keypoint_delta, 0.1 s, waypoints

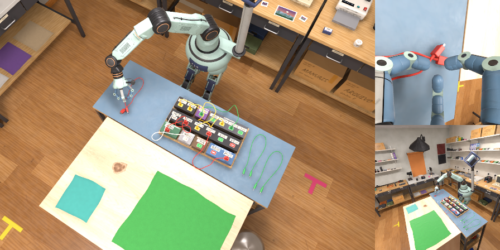R -346 1560 802, 18 77 -61, -77 -28 -58, 24, tips 0 -20 132, 17 10 133, -17 11 132. Base. Camera 1626, 2 92 38, 100 -2 0

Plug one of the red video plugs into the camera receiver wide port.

R495519494502505508500499498t500499500i501500500m499500500 B500500500
